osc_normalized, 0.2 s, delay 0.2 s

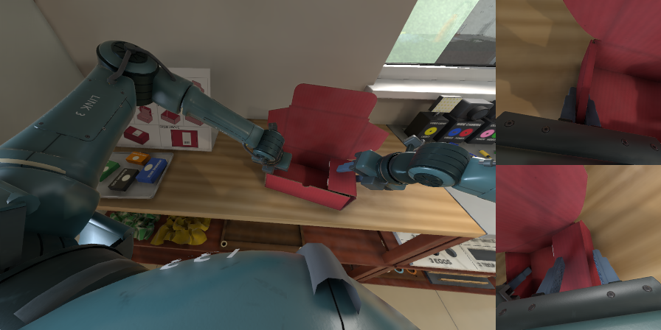R 511 -141 80, 53 30 -79, -1 -93 -36, 49. L 519 88 23, 54 -1 -84, -2 -100 0, 9. Base. Head 21 46. Camera 103 28 448, 65 25 -72, 35 -94 0

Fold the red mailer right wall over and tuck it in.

[0.015, -0.028, -0.120, -0.235, -0.026, -0.008, 0.31, 0.000, 0.000, 0.000, 0.000, 0.000, 0.000, 0.99, 0.000, 0.000, 0.000, 0.000, 0.000]
